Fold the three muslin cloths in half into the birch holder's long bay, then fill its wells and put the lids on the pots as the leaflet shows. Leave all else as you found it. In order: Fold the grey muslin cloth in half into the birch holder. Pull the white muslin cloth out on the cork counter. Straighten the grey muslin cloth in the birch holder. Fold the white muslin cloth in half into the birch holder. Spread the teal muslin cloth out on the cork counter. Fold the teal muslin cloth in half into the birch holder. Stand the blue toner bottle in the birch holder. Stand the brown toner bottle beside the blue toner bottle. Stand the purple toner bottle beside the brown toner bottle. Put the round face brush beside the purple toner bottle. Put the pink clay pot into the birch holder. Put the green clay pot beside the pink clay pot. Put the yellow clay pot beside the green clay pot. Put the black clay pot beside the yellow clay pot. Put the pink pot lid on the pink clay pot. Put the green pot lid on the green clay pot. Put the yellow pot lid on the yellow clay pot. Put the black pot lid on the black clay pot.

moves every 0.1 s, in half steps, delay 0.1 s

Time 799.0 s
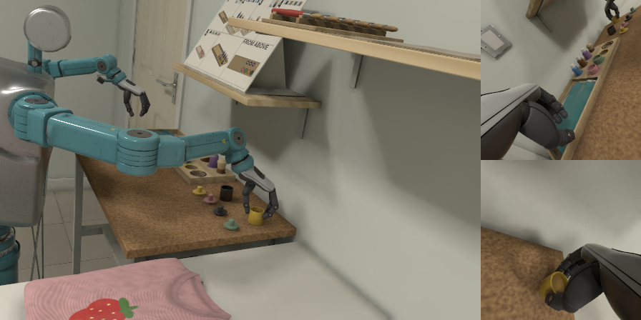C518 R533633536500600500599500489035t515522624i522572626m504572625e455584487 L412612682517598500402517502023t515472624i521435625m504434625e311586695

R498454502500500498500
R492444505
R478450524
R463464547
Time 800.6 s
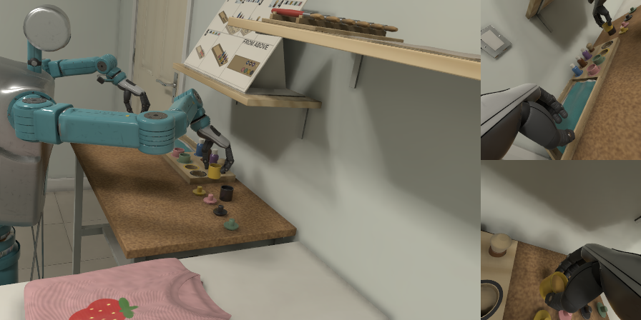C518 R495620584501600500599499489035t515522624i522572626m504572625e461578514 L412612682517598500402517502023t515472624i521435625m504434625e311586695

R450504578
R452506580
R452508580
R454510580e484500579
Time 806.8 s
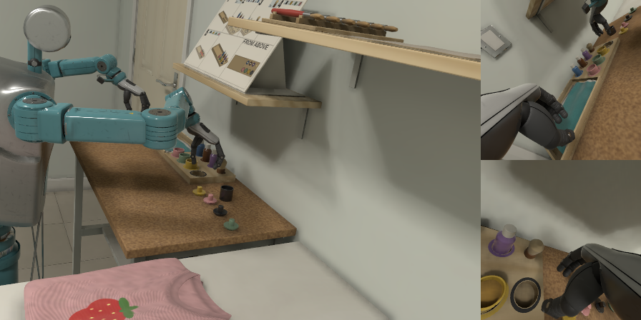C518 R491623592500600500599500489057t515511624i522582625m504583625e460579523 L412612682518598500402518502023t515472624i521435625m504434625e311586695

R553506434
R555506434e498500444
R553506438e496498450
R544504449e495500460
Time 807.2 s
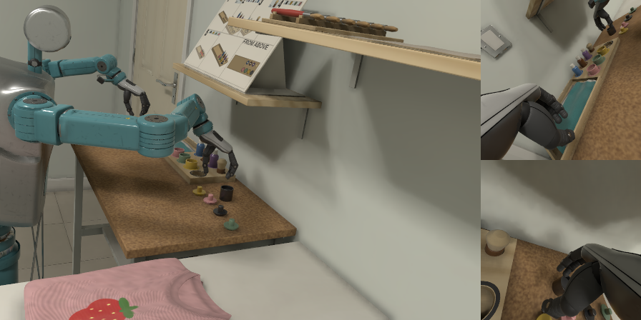C518 R504624576500600500599500489057t515511624i522582625m504583625e460580508 L412612682518598500402518502023t515472624i521435625m504434625e311586695

R535504459
R526504470
R517502481
hold
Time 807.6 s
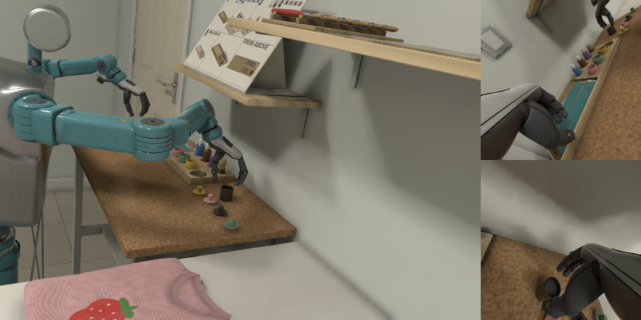C518 R509625570500600500599500489057t515511624i522582625m504583625e460581504 L412612682518598500402518502023t515472624i521435625m504434625e311586695

R502500498
hold
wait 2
R500506500
R502512500
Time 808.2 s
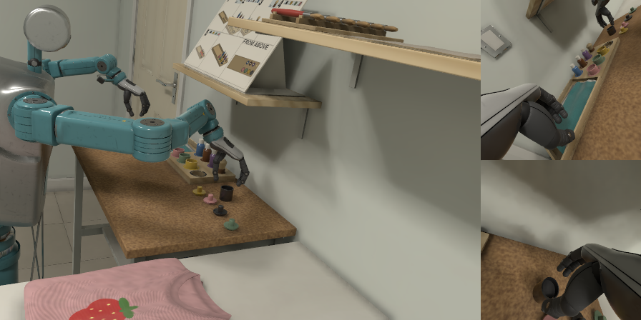C518 R510625569500600500599500489057t515511624i522582625m504583625e460581503 L412612682517598500402517502023t515472624i521435625m504434625e311586695

R502518498
R502524498502500502500
R502528500
R502526500500500500500
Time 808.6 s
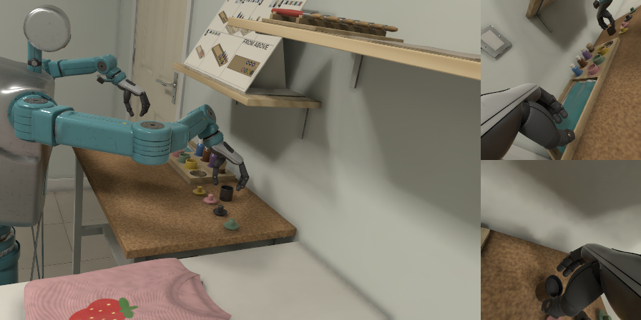C518 R510629569500600500599500489057t515511624i522582625m504583625e460583503 L412612682517598500402517502023t515472624i521435625m504434625e311586695

R500520500
R498514500
R500508500
R500504500
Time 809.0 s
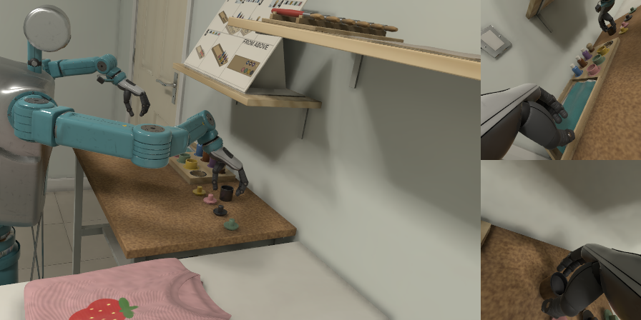C518 R510633569500600500599500489057t515511624i522582625m504583625e460585503 L412612682517598500402517502023t515472624i521435625m504434625e311586695

hold
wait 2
Rt500506500i500495500m500495500
hold
Ri500495500m500495500
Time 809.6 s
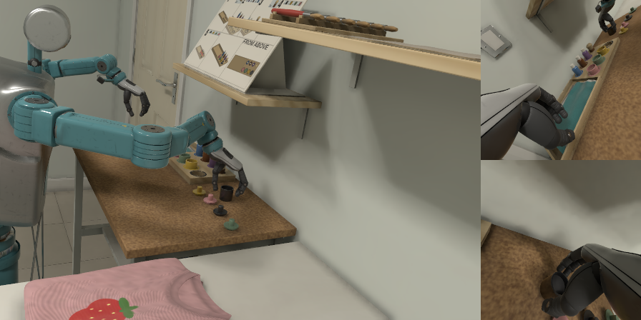C518 R510633569500600500599500489050t515515624i522579625m504579626e460585503 L412612682517598500402517502023t515472624i521435625m504434625e311586695

Rt500504500i500495500m500495500
Rt500504500i500495500m500495500
Rt500504500i500495500m500495500
Rt500504500i500495500m500495500
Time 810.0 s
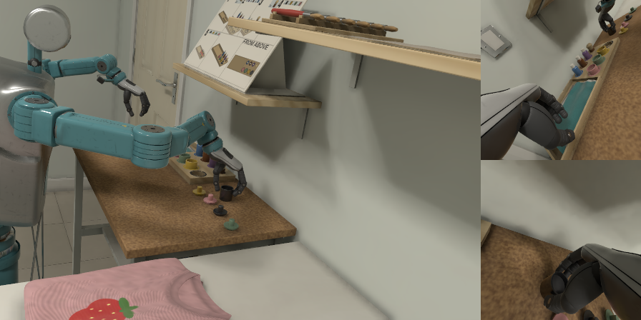C518 R510633569500600500599500489040t515519625i522574625m504574626e460585503 L412612682517598500402517502023t515472624i521435625m504434625e311586695

Rt500504500i500495500m500494500
Rt500502500i499498500m500499500
Rt500509499i499495499m500498499
Rt501515497i499492498m500497498
Rt501517496i500491497m501495498
Rt501518496i500489497m501493498
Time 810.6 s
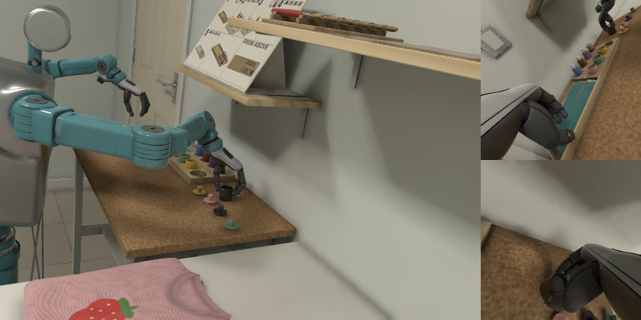C518 R510633569500600500599500489035t515521624i521571625m504572625e460585503 L412612682517598500402517502023t515472624i521435625m504434625e311586695

hold
Rt501516496
hold
hold
hold
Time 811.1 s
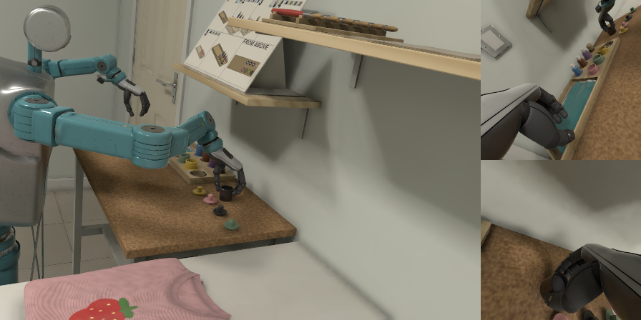C518 R510633569500600500599500489035t516521624i522571625m504572625e460585503 L412612682517598500402517502023t515472624i521435625m504434625e311586695

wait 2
R500488500
R498476500
R496460500
R494452504e500474502
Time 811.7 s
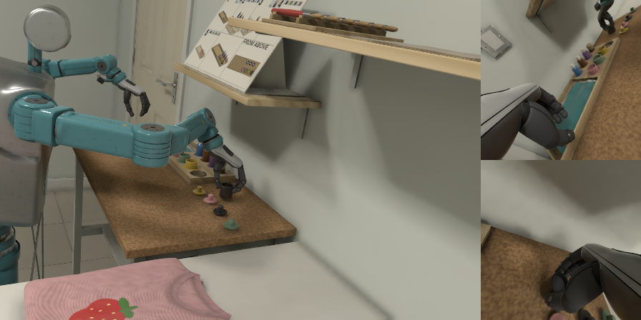C518 R510629569500600500599500489035t516521624i522571625m504571625e460583503 L412612682517598500402517502023t515472624i521435625m504434625e311586695

R480458524e503474518
R463472545
R454486560
R453494564
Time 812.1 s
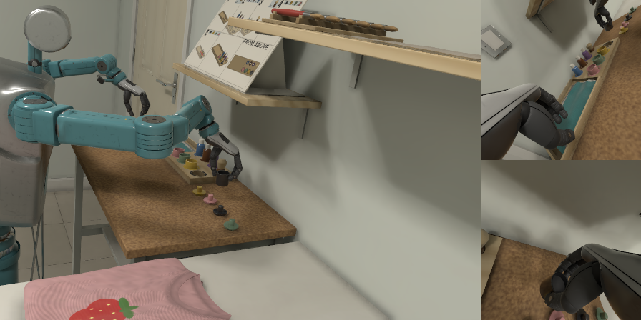C518 R505623576500600500599500489035t516521624i522571625m504571625e460580506 L412612682517598500402517502023t515472624i521435625m504434625e311586695

R451500564
R451502564
R449502564e498494556
R451502562e496492556
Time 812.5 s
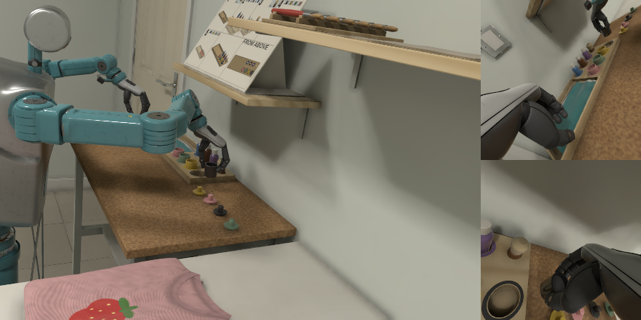C518 R494622589500600500599500489035t516521624i522571625m504571625e461580517 L412612682517598500402517502023t515472624i521435625m504434625e311586695

R460506555
R469512546
R479512536
R486510523
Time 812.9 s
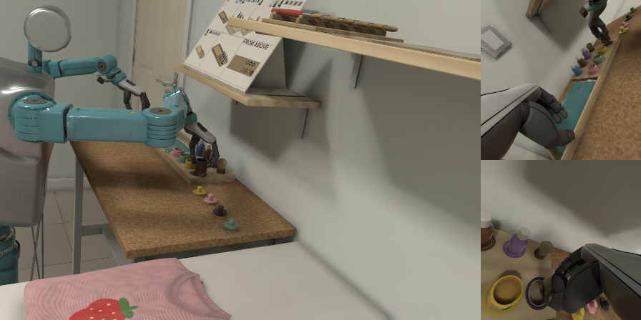C518 R486624600500600500599500489035t516521624i522571625m504571625e460580528 L412612682517598500402517502023t515472624i521435625m504434625e311586695

R493506513
hold
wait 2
R500500498
R500502498
